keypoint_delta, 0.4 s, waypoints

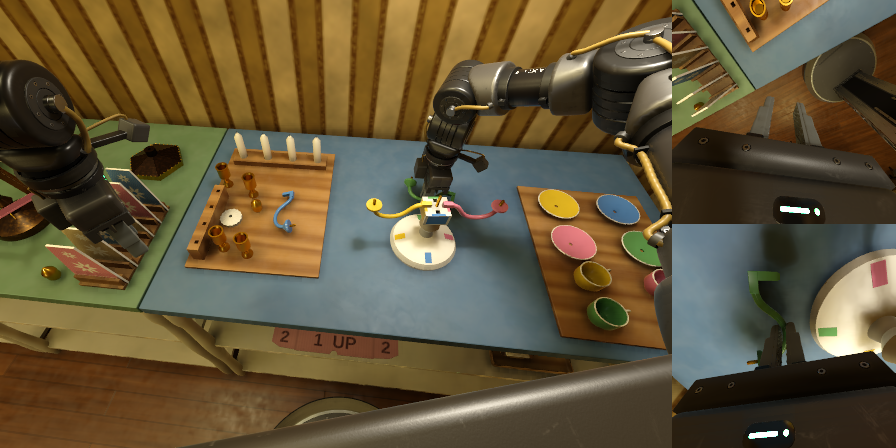R 222 582 513, -1 100 0, -6 0 -100, 8. L -289 366 244, 0 100 0, 68 0 -74, 29. Base. Camera 1377, 0 80 59, 100 0 0

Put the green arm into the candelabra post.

R479442483452495484472497504 L511490528522498509514502499 B500500500
